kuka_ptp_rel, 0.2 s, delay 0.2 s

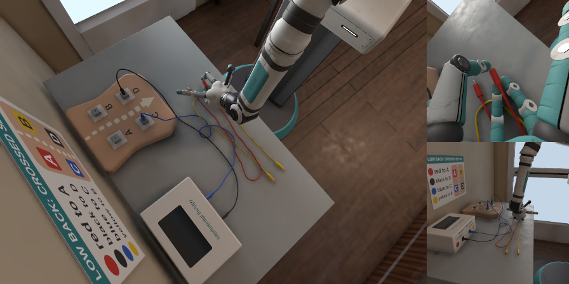R joints -6 67 105 -61 56 -10, 440 -143 23, -24 -75 -61, 19 58 -79, 19, tips 0 -33 147, 113 -37 129, 7 7 148, -6 6 147, -113 -37 129. Torso joints 760. Base. Camera 828 105 804, -29 -10 -95, -64 76 11

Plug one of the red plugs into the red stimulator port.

GRIP(6.1)
SET_thumb({thumb_x 0.0, thumb_y 4.4, thumb_z -0.1})
